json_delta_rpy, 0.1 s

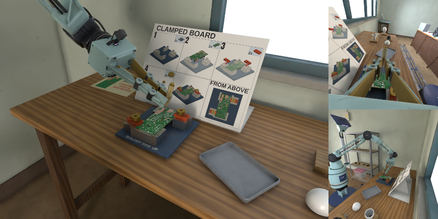R 885 101 127, -1 -90 -44, -100 1 0, 13. Camera 388 -218 440, 73 45 -51, 54 -84 1

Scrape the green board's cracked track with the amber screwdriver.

{"arm": {"position": {"x": 0.1, "y": -1.0, "z": -2.1}, "grip": 0.04}}
